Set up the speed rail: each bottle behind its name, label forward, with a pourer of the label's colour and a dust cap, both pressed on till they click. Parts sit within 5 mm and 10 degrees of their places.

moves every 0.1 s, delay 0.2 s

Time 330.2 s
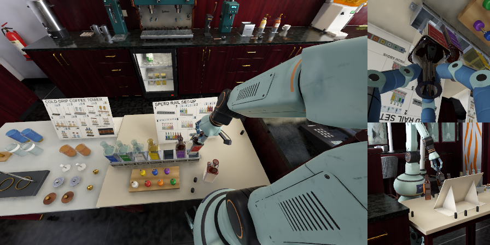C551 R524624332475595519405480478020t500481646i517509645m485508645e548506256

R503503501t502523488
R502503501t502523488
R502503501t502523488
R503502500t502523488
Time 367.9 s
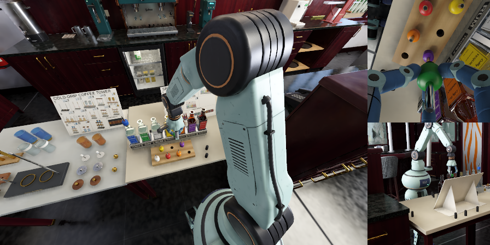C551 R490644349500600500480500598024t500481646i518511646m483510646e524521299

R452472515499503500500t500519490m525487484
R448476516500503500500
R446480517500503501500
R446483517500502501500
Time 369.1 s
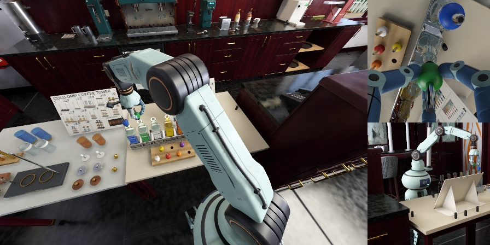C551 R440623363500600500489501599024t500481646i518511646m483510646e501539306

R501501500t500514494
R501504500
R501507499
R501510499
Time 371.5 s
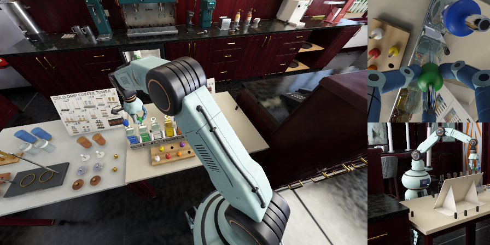C551 R441633363500600500489500599023t500482645i519511645m484510645e500541307

R500500500t500499500i501500500m499500500
R500501500t500497500i502501500m498501500
R500501500
R500495500
R500488500
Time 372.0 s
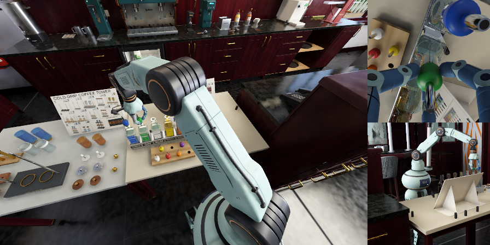C551 R440633363500600500489500599029t500478646i521512646m481511646e499541307

R500482499i499500500
R500478499t500496499i502502500m496503499
R501476498t500494500i504502500m495503500
R502475496t500494501i504502501m494503501
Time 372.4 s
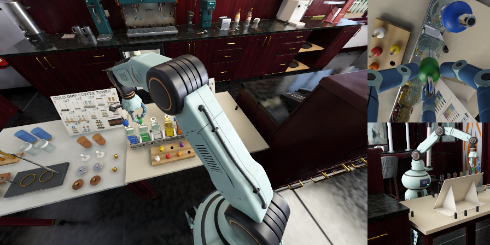C551 R440627363500600500489500599029t500478645i521512645m481511645e500540306

R506477485500499500500i503502501
R510482474t500498501i502501501
R515494465500498500500
R518509462
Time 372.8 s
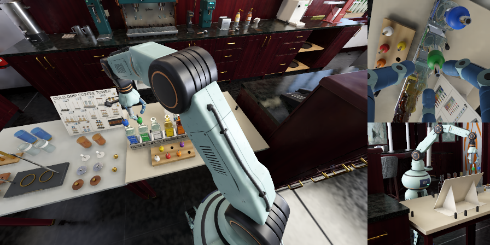C551 R442617359500600500488500599041t500472646i524514646m475514646e504535303

R521527463500498499500t500499500
R522542466
R521551471m499501500
R519554477
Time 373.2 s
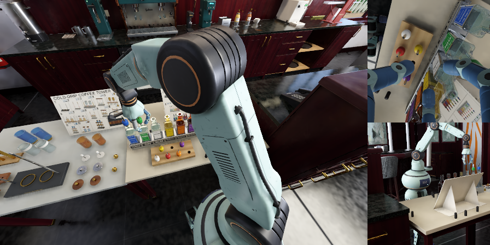C551 R450624343500600501486499599042t500471646i525515646m475514646e510525294

R517557481
R515558484
R512557487
R509552490500499500500
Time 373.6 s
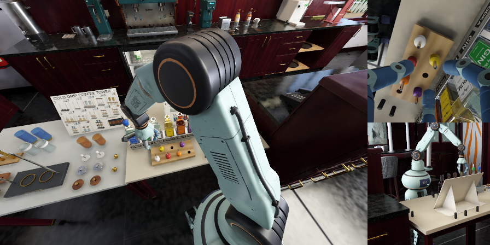C551 R458648333500600500486500599043t500470646i525515646m474515646e509526294

R505537494
R502523497
R501511499
hold
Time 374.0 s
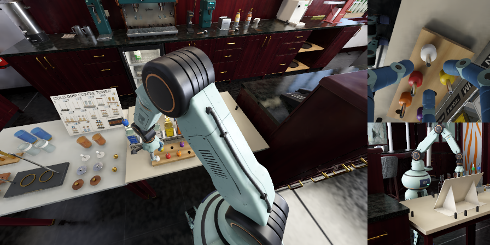C551 R462668330501600500485500599043t500470646i525515646m474515646e502534300

hold
hold
R500505500
R499512500
R499520500
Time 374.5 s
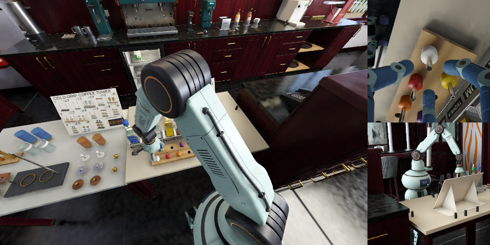C551 R462670330500600500485500599043t500470646i525515646m474515646e500535301

R499525500t500505500i495497500m504497500
R499527500t500502500i498499500m502499500
R500525500t500508498i489494496m510494497
R500518500t500504500i496497500m503498500
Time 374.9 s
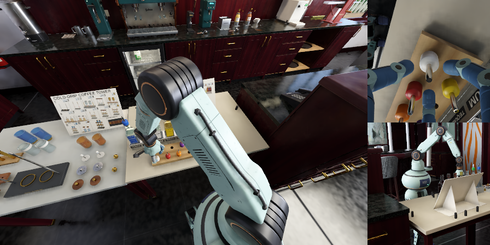C551 R461677330500600500485500599042t500471646i525514646m475515646e497540303

R500512500m503498501
R500506500t500502501i504502502m497502502
Rt500505498i493496497m507496497
Rt500513494i483490490m517490490
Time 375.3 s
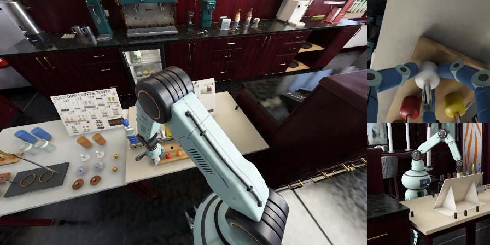C551 R461686330500600500485500599029t500477646i519511646m480512646e493546306

Rt500520490i473485484m527484484
R500499500i476487486
R500494500m524486486
R500489500
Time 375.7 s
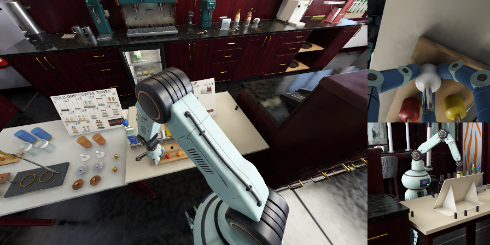C551 R461686330500600500485500599024t500480645i517509645m481510645e493547306

R500485500
R500480500
R500472502
R500462504
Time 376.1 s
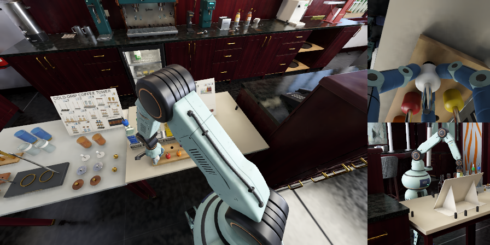C551 R461682330500600500485500599024t500480645i517509645m482510645e495543305

R500453508500501500500
R499446512
R499444515499501500500
R499444517499502500500
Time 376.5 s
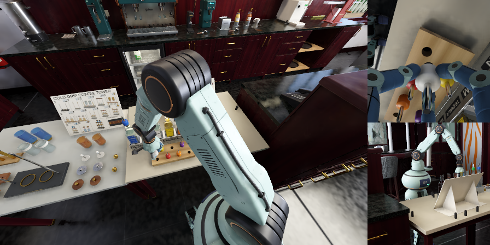C551 R461666332500600501485499599024t500480645i517509645m482510645e502534300

R499444519
R498445521500502499500
R498449525500503499500
R498453530500503500500
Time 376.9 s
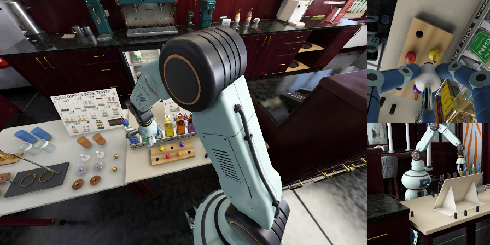C551 R461641339499600500487500599024t500480645i517509645m482510645e512524295

R498464536500503500500
R498478539500504500500
R497494541500504500500
R497506539500504500500
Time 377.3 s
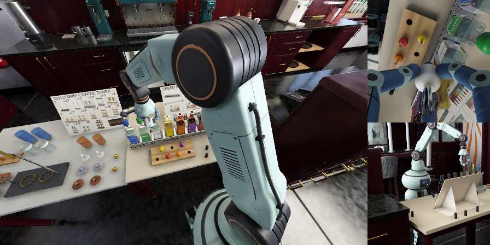C551 R460621351500600500492500600024t500480645i516509645m482510645e515523295

R498512528
R499511516501502500500
R500507506
hold
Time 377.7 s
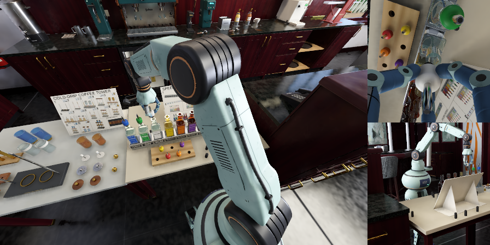C551 R459622367500600499497501600024t500480645i516509645m482510645e512530304

hold
hold
R499501500t500527484i468482476m533481475
R499503500t500529483i466481473m535480473
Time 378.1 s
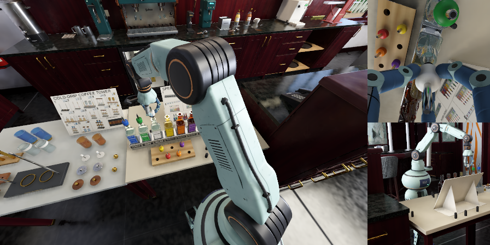C551 R459623368500600500498500600024t500480645i516509645m482510645e511531306

R499507499t500529482m535479472
R499510499
R499513500t500527483i467481474m535479473
R500514500
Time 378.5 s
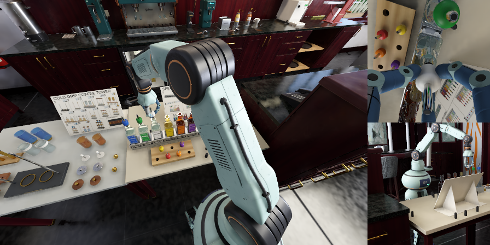C551 R459626368500600500498500600023t500481645i516509645m482510645e511532306

R500517500
R500519500
R500520500
R501519500
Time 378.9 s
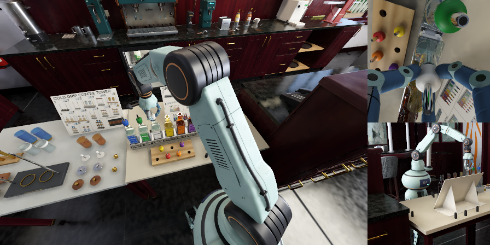C551 R458632368500600500498500600023t500481645i516509645m482510645e510534307

R500519500t500529482i465480470m537479470
Ri464480470
R500512500
R500505501
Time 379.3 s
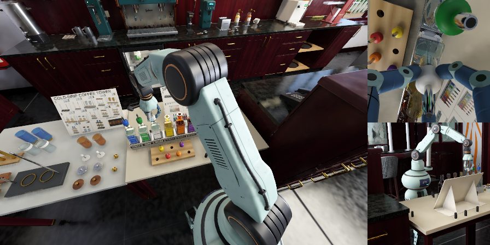C551 R458634369499600501498499600023t500481644i516509644m482510644e508535309

R500501501
R500497500
R500497500
R500497500i464479469m538479469
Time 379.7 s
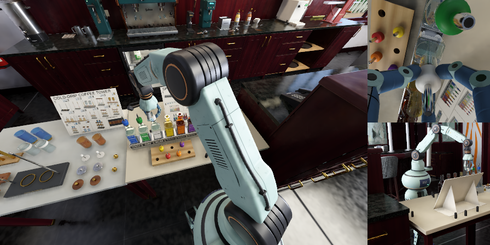C551 R458633368500600500498500600023t500481644i516509644m482510645e509534308

hold
hold
R500499500t500516492i479488487m522488487
R500500500t500501500i499500500m500499500
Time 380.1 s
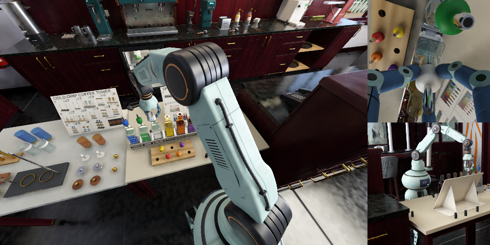C551 R459633368500600500498500600023t500481644i516509644m482510645e509534308

R500501500t500498500i501501500m498501500
R500501500i501501500
R500496500
R500489500
R500483500
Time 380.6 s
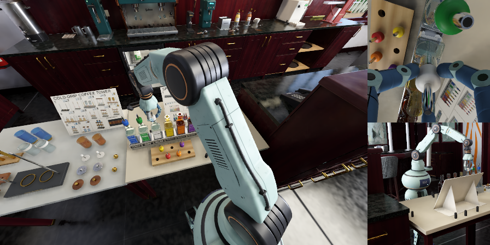C551 R458633368500600500498500600028t500478645i518510645m479512645e509534308

R500480499t500497500i502502500m498501500
R500477499t500496501i505503501m497502501
R501476496t500495501i506504501m496503501
R503478487500502499500t500495501i505503501
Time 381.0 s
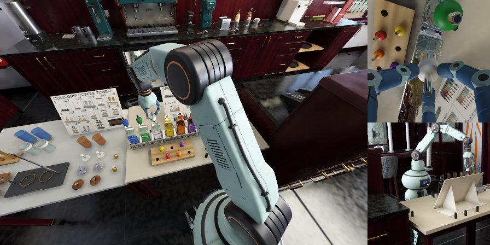C551 R458627368500600500498500600029t500478644i518510645m479512645e511532306

R504483477500503499500t500496501i504502501m497502501
R506494470500504500500
R508509467499505500500
R509527469499505500500i501501500
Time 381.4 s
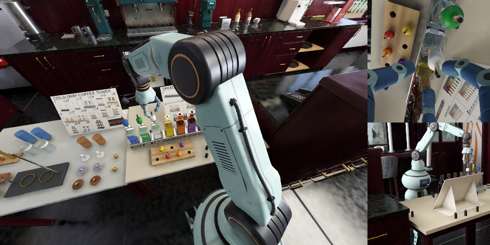C551 R460617363500600501500499600040t500472646i524514646m476514646e514527301

R509542474500504500500
R508551482500503500500
R507556488
R505558494500501500500
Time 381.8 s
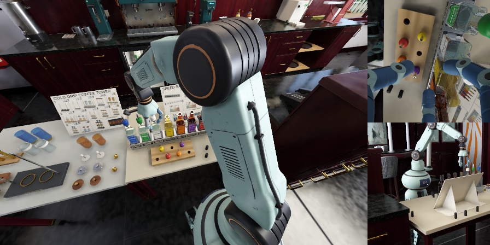C551 R463628350500600500507500600043t500471646i526515647m474515647e516523295

R504559497500501500500
R503554499
R503548500
R502535500
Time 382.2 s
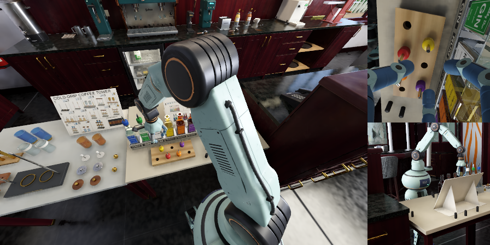C551 R466653346500600500509500600043t500471646i526515647m474515647e509530302

R501522500
R500509500
R500502500
hold
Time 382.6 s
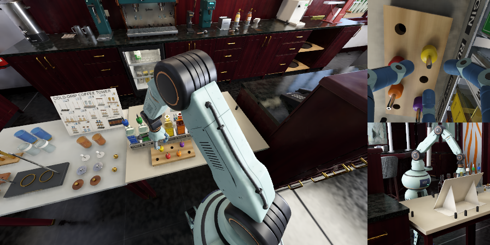C551 R466669346500600500510500600043t500471646i526515647m474515647e504538308

R500500500
R500501500
R500506500
R500512500
R499520501
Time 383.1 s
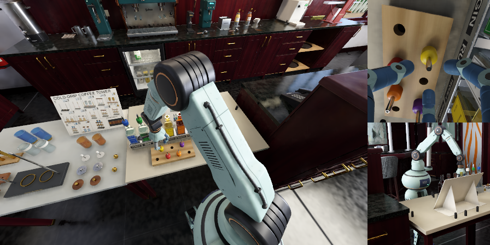C551 R466670346500600500510500600043t500471646i526515647m474515647e504539308

R499526501t500505500i495497500m505497500
R500528500t500502500i498499499m502499499
R501525499t500508498i489494496m511494496
R500518500t500504500i496498500m504498500
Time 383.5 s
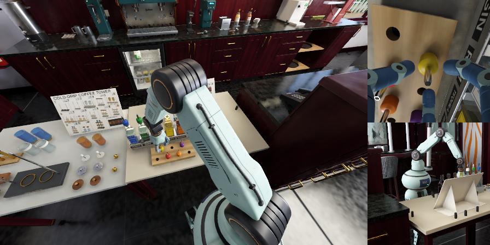C551 R466679347500600500510500600039t500473646i524514647m476514647e501544311

R500512500t500503501i498499501m502499501
R500506500t500498501i502501501m498501501
Rt500507497i491495496m509494496
Rt500517492i480488489m521488489
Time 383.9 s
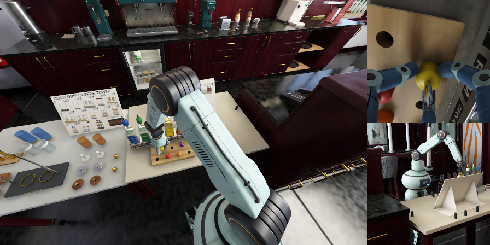C551 R466686347500600500510500600030t500477646i520512646m480512646e498549314

Ri480488490
R500499500t500513495i484491492m516491492
R500494500
R500487500
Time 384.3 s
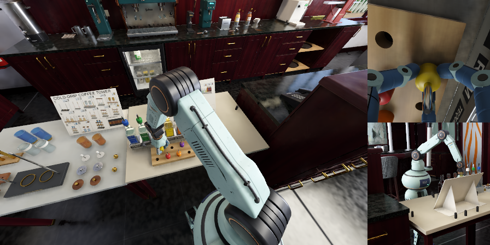C551 R466686347500600500510500600025t500479645i517510645m483510645e498550315

R500482500
R500477500
R501466500
R501453501
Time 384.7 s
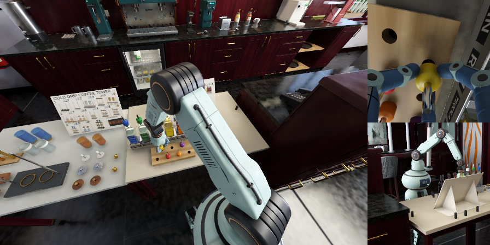C551 R466680347500600500509500600025t500479646i517510645m483510645e500546313

R503443502500501500500
R504438504t500515493i481490490m519489490
R505436507499501500500t500517492i479488488m521488488
R506437510499501499500t500519491i477487486m523486486
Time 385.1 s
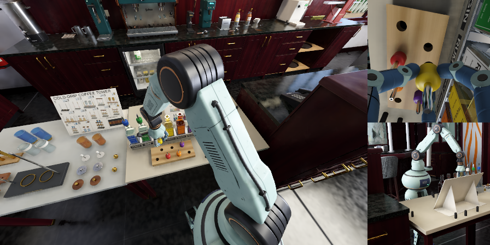C551 R467659347500600501510499599025t500479646i517510645m483510645e507534306

R508438515500502499500m523486485
R509441519500503500500
R511452526499504500500
R513467532499505499500
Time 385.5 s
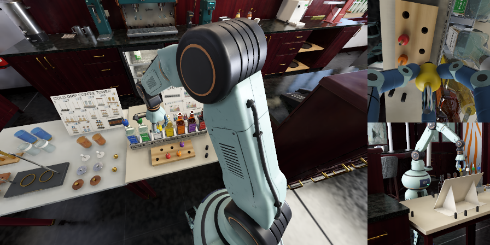C551 R470632352500600501513499599024t500479646i517510645m483510645e517523297

R515485539500505499500
R515499540500505500500
R512509530500504500500
R507512517t500513494i484491491m517490491
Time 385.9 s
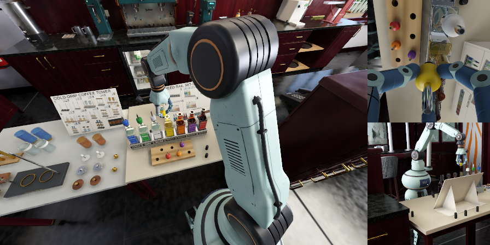C551 R476620367500600500519500598024t500479646i517510645m483510645e521523300

R502508507501501500500i484491492m516491491
R500503502
hold
hold
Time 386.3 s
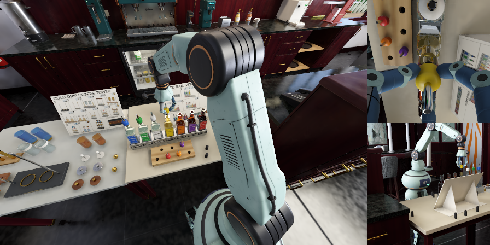C551 R479623373500600500523500597024t500479646i517510645m483510645e521527306

R500502499t500518491i477487486m523486486
R500505499t500520490i475486484m525485484
R500507499
R500509500
R500513500
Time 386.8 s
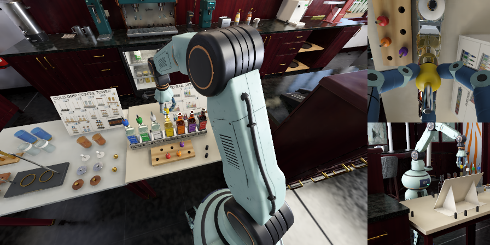C551 R479624373500600500523500597024t500479645i517510645m483510645e521527306

R501516500
R500518500
R500518500
R500519500
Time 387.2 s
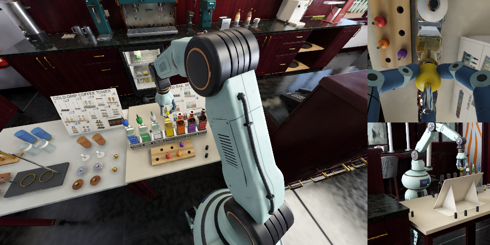C551 R479630373500600500523500597024t500479645i517510645m483510645e520528307

R501520499t500521489i475486484m526485483
R500520500t500525486i470483479m530483478
Rt500529483i466480473m534480473
R501512500t500530482i464479471m536479471
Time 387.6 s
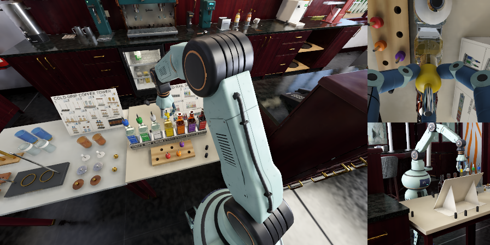C551 R478634374499600501523499597023t500480645i517510644m483510644e518530310

R501505500
R501501500
R501497500
R501497500
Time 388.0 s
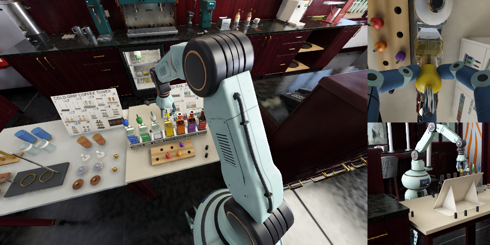C551 R479634373499600500523500597023t500481644i517510644m483510644e519530309

hold
R500497500
hold
R500498500t500524487i471483479m530483479
R500499500t500508497i489494495m511493495
R500501500t500499500i501500500m499500500
Rt500498500i501501500m499501500
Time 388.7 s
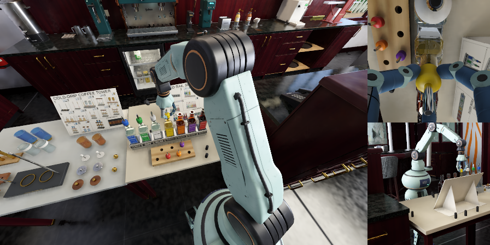C551 R479633373500600500523500597023t500480645i517510644m483510644e519529308

hold
R501495500
R501488499t500501499
R500481499
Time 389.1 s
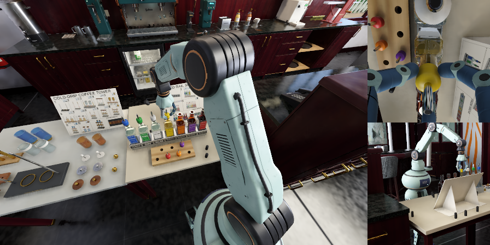C551 R479634373500600500523500597028t500477645i519511645m481511645e519530308

R500478500t500498499i502501499m497502500
R500475499t500496500i504502500m496502500
R501474496t500495501i505503501m495503501
R503475486500502500500t500495502i505502502m496502502
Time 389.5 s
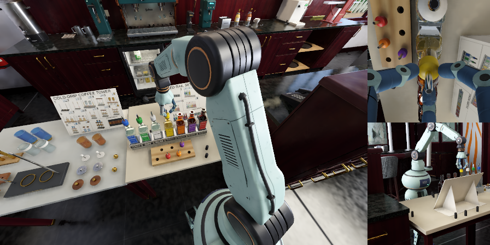C551 R479626373500600500523500597028t500477644i519511645m481511645e520527306

R507480474500504499500i504502502m496502502
R511492465500505499500
R514508461500505500500
R516527461499505500500t500499500m499500500
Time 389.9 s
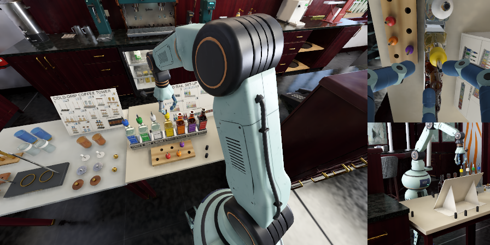C551 R480616367500600500525500597040t500471646i524514646m476514647e524521299

R517541464499505500500
R517551470499504500500
R516556475500503500500
R514559479500502500500
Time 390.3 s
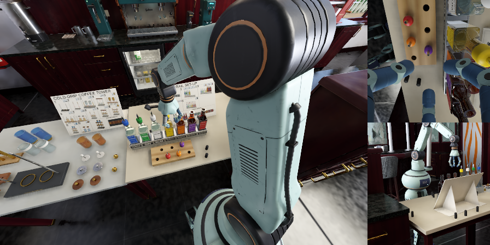C551 R487626351500600500533500595043t500470646i525515647m474515647e528516291

R512559482500502500500
R510556487
R507552490500501500500
R504538494500501500500
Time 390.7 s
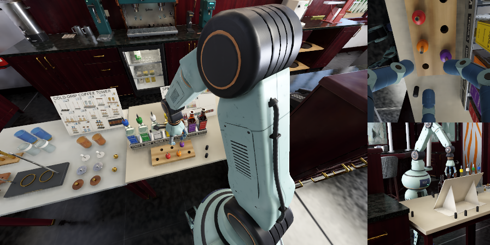C551 R493651341500600500536500593043t500470646i526515647m474515647e524521297

R502524497
R501511499
hold
R500500500
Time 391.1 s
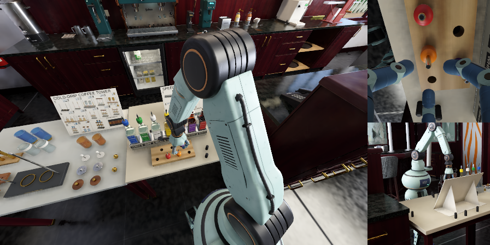C551 R495669338500600500537500593043t500470646i526515647m474515647e518529306

hold
R500501500
R500506500
R500512500
R499520501
